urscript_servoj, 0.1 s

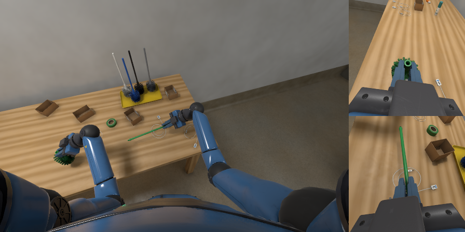R joints -13 18 82 48 -89 -107, 529 54 931, -4 75 -66, 84 38 39, 9. L joints 26 0 108 -57 -90 67, 348 555 979, -21 83 -51, 97 23 -2, 15. Torso joints 726. Base. Head 0 55. Camera 102 0 1641, 57 0 -82, 0 -100 0
servoj([-0.2189, 0.3211, 1.4285, 0.8388, -1.5611, -1.8613]) # right
rq_move(231) # right
servoj([0.4549, 0.0029, 1.8910, -0.9967, -1.5664, 1.1648]) # left
rq_move(215) # left
set_torso([0.726])
set_base([0.000, 0.000, 0.0000])
set_head([-0.0015, 0.9598])

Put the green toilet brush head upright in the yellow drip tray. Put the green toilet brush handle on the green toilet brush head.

servoj([-0.2463, 0.2960, 1.5141, 0.8081, -1.4374, -2.0058]) # right
rq_move(255) # right
servoj([0.4090, 0.0087, 1.8840, -1.0409, -1.4356, 1.0314]) # left
rq_move(255) # left
set_base([0.000, 0.000, -0.0001])
set_head([-0.0035, 0.9600])
